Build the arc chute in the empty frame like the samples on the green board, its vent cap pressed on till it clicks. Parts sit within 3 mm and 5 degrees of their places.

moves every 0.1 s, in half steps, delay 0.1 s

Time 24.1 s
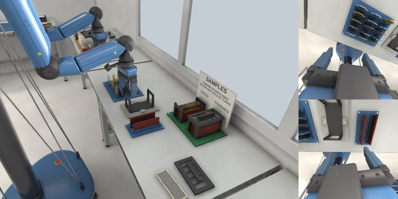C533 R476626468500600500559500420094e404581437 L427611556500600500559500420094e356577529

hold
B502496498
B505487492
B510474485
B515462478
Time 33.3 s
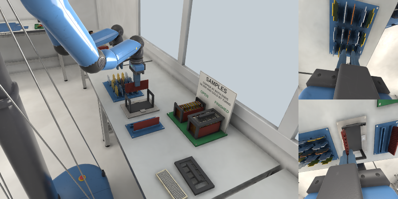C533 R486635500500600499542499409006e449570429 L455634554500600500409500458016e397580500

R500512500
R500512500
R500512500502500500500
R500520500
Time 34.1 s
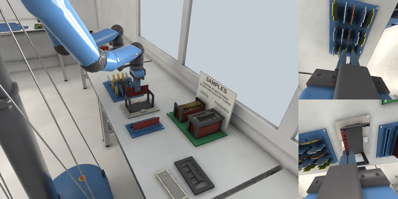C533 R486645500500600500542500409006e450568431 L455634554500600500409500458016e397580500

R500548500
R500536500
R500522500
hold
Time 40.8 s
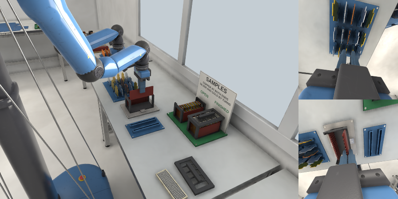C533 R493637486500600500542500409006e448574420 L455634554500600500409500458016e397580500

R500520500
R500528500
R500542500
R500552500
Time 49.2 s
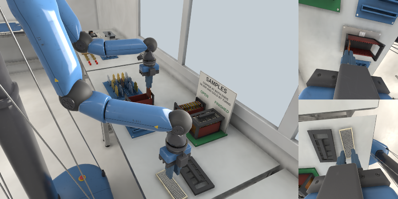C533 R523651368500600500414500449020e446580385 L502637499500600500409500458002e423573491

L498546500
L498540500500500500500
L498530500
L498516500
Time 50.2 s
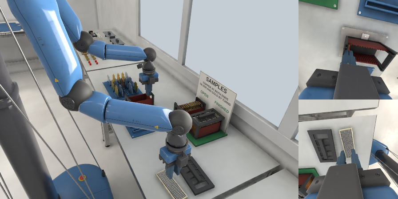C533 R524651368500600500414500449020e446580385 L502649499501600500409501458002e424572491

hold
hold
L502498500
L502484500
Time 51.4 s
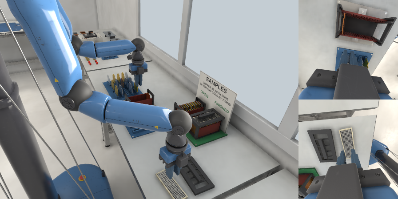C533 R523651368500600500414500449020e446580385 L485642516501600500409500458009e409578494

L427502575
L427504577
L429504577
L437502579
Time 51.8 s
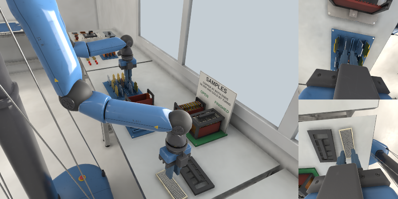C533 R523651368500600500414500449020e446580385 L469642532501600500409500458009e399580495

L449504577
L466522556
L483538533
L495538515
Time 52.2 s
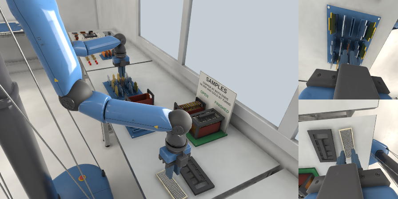C533 R523651368500600500414500449020e446580385 L459646546500600500409500458009e396581497

L499526504
L500514498
hold
hold
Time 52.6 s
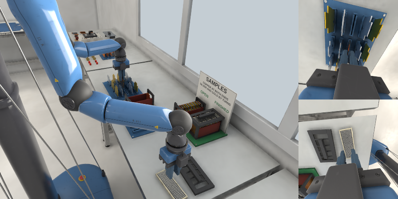C533 R523651368500600500414500449020e446580385 L459651548500600500409500458009e397580498

hold
L500500500500500500491
hold
hold
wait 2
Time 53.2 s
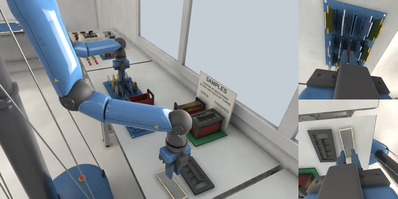C533 R523651368500600500414500449020e446580385 L459651548500600500409500458002e397580498

hold
L500490500
L500474500
L500448500
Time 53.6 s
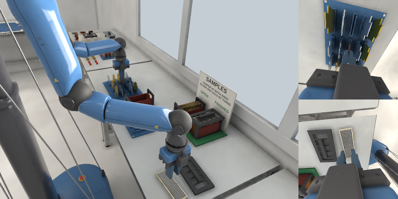C533 R523651368500600500414500449020e446580385 L459650548500600500409500458002e397580498

L500420498
L504410480
L512422451
L520446424
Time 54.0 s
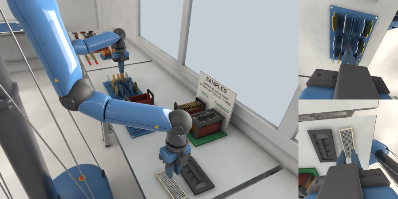C533 R523651368500600500414500449020e446580385 L460633545501600501409501458002e395581496

L523474407
L525494399
L525500397
L525500397
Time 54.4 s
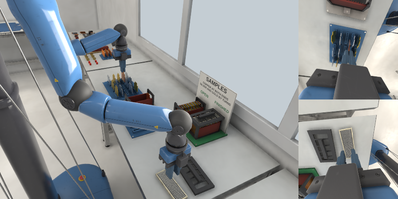C533 R523651368500600500414500449020e446580385 L464628527500600501409501458002e393581492

L525500397
L525502397
L529502398
L532504404
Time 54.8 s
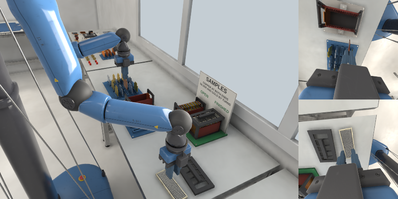C533 R523651368500600500414500449020e446580385 L470628505500600501409501458002e392582489

L531510419
L524518444
L513526474
L504524493
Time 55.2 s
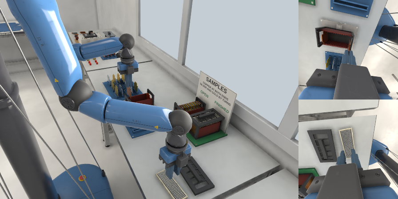C533 R524651368500600500414500449020e446580385 L476630488500600501409500458002e396581487

L500512500
hold
hold
hold
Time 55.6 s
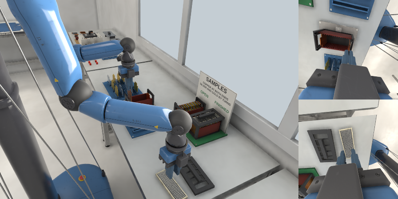C533 R523651368500600500414500449020e446580385 L476633487500600500409500458002e396581487

L500504500
L500508500
L500512500
L500514500
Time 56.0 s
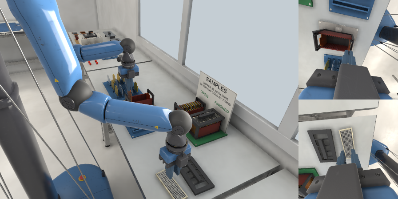C533 R523651368500600500414500449020e446580385 L476634487500600500409500458002e396581487

L500520500
L502530500
L502540500
L502546500
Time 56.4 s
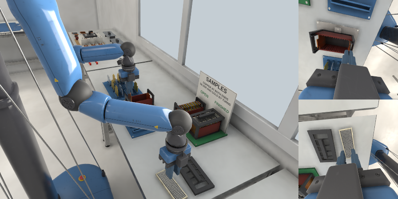C533 R523651368500600500414500449020e446580385 L476639487500600500409500458002e396581487

L500540500
L500528500
L500514500
L500504500
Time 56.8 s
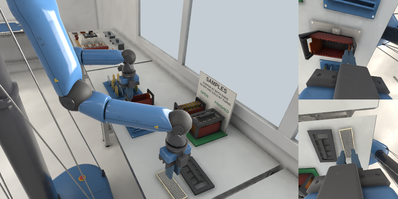C533 R523651368500600500414500449020e446580385 L477648487500600500409500458002e397581487

hold
hold
L500500500500500500510
L500500500500500500508
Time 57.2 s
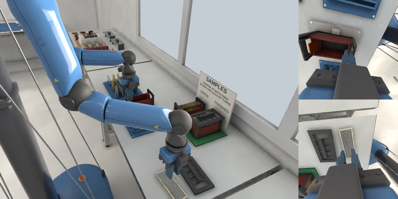C533 R523651368500600500414500449020e446580385 L477649487500600500409500458002e397581487

hold
hold
L494496499
L496482499
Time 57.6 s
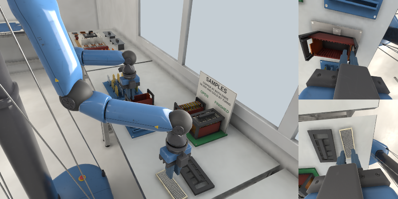C533 R524651369500600500414500449020e446580385 L477649487500600500409500458009e397581487

L500468502
L503464517
L508468538
L517482567
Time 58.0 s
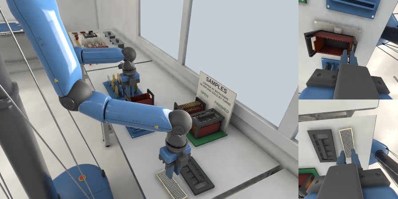C533 R523651368500600500414500449020e446580385 L477643488500600500409500458009e397581487

L521498588
L523504599
L522504601
L520502600
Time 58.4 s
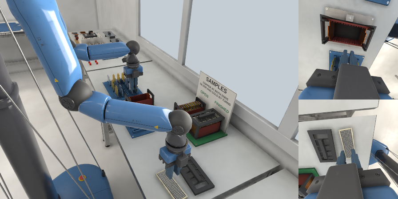C533 R523651368500600500414500449020e446580385 L482642509500600500409500458009e405579492

L514502599
L501502594
L487506585
L484522558
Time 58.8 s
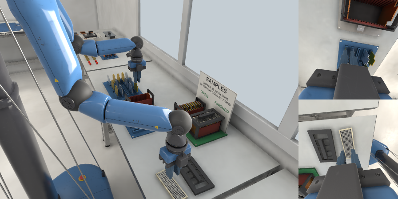C533 R523651368500600500414500449020e446580385 L484642528500600500409500458009e410577498

L488538530
L494536511
L500526502
hold
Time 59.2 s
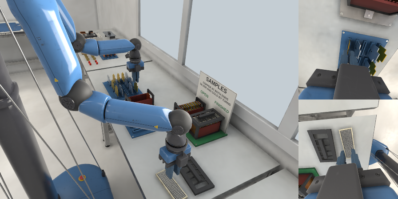C533 R523651368500600500414500449020e446580385 L482650536500600500409500458009e412576501

L500504498
hold
L498500500
L498498500500500500491
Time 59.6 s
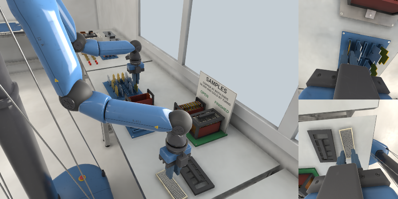C533 R523651368500600500414500449020e446580385 L482651536500600500409500458009e412576501

hold
L500500500
hold
L500498500
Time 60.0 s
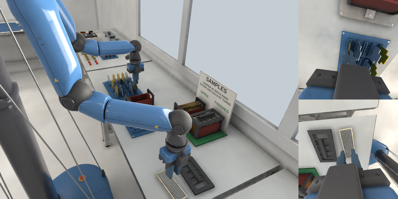C533 R523651368500600500414500449020e446580385 L482651536500600500409500458002e412576501

L500482500
L500462500
L502432498
L504410489
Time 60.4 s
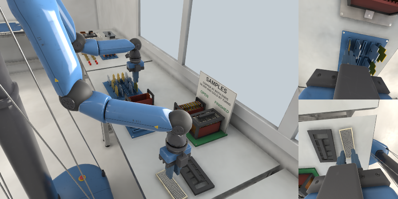C533 R524651368500600500414500449020e446580385 L482647536500600500409500458001e411577501

L514412462
L526434436
L536464416
L542486405
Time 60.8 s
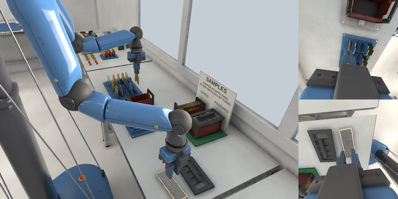C533 R523651368500600500414500449020e446580385 L485629529500600500409500458001e411577498

L543498401
L543500403
L536506414
L531512429
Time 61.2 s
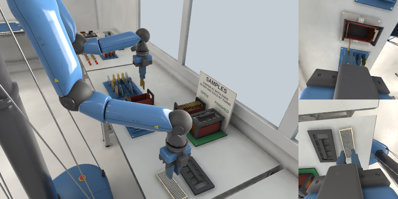C533 R524651368500600500414500449020e446580385 L494628507500600501409500458001e416576493

L519522457
L508528483
L502518498
hold
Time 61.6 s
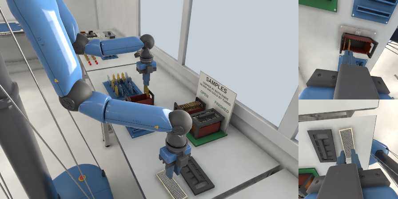C533 R524651368500600500414500449020e446580385 L499633497500600500409500458001e419575490

hold
hold
L498504500
L500508500
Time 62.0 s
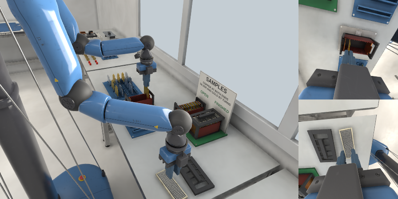C533 R523651368500600500414500449020e446580385 L499633497500600500409500458001e419575490

L500510500
L500514500
L500522500
L500530500
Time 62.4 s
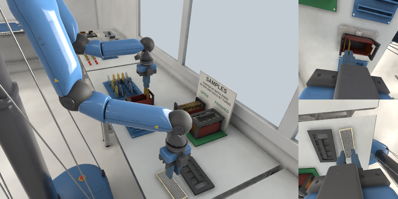C533 R523651368500600500414500449020e446580385 L499636497500600500409500458001e419575490

L500540500
L498546500
L498540500
L500530500
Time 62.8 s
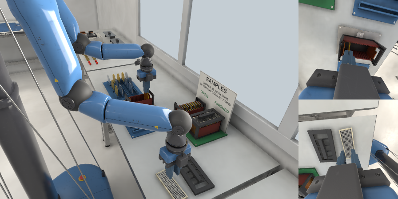C533 R523651368500600500414500449020e446580385 L499645497500600500409500458001e420574490

L500514500
hold
L498500500
hold
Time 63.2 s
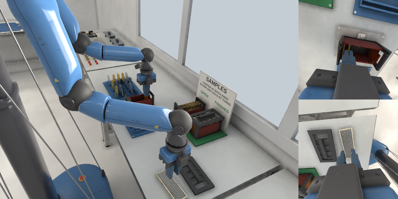C533 R523651368500600500414500449020e446580385 L499649497500600500409500458001e420574490

L500500500500500500510
L500500500500500500508
hold
hold
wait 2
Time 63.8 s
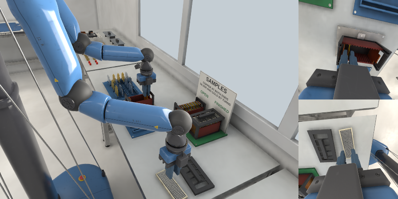C533 R523651368500600500414500449020e446580385 L499649497500600500409500458009e420574490

L498496500
L498484500
L491472502
L467470512
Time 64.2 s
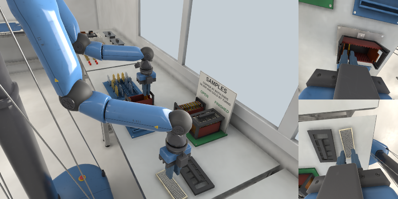C533 R523651368500600500414500449020e446580385 L498646497500600500409500458009e420574490

L440478522
L420488532
L409496536
L402500537
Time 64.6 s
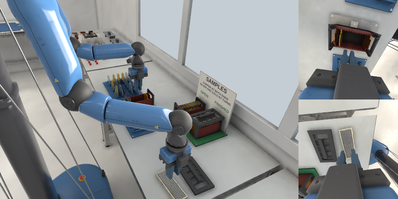C533 R524651368500600500414500449020e446580385 L485642503500600500409500458009e408579490

L404502537
L406502540
L411500545
L424500554
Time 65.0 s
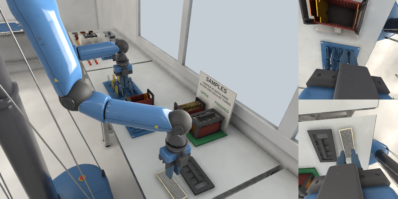C533 R523651368500600500414500449020e446580385 L464642511501600500409500458009e389582489

L441504559
L464522548
L484540527
L496540511
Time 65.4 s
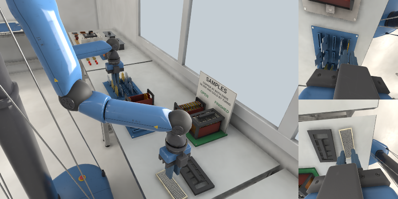C533 R523651368500600500414500449020e446580385 L453646522500600500409500458009e381582486

L499526504
L500512500
hold
L500500500
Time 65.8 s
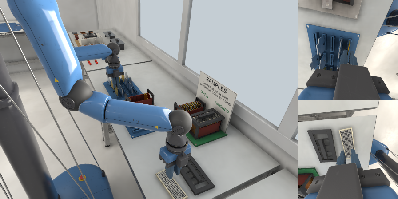C533 R524651368500600500414500449020e446580385 L453651523500600500409500458009e382582486

hold
hold
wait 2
L502500500
hold
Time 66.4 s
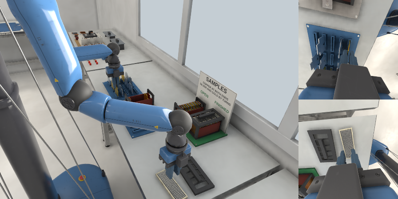C533 R523651368500600500414500449020e446580385 L453651523500600500409500458009e382582486

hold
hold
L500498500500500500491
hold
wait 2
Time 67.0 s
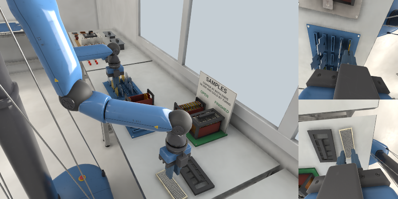C533 R523651368500600500414500449020e446580385 L453651523500600500409500458002e382582486

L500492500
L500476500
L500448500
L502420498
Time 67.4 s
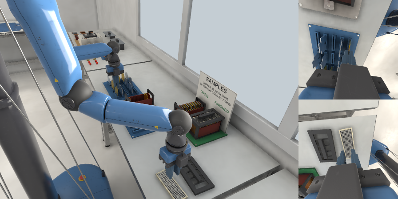C533 R523651368500600500414500449020e446580385 L453647523500600500409500458003e382582486

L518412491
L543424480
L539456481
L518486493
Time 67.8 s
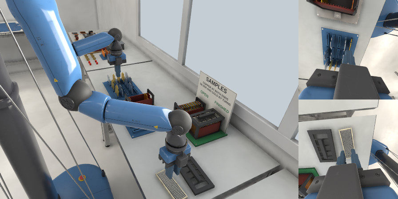C533 R523651368500600500414500449020e446580385 L459630520501600501409501458000e385582488

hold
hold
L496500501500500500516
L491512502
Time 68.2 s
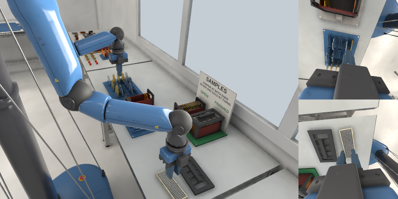C533 R524651368500600500414500449020e446580385 L460629520500600500409500458000e387582488

L484528507
L473550511
L467566514
L474570509
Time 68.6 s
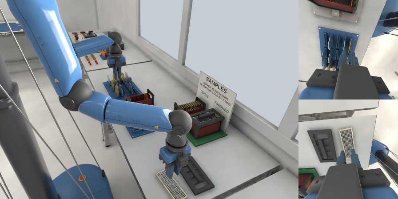C533 R524651368500600500414500449020e446580385 L455638522500600500409500458016e384582487

L487562505
L495544503
L498528500
L500514500
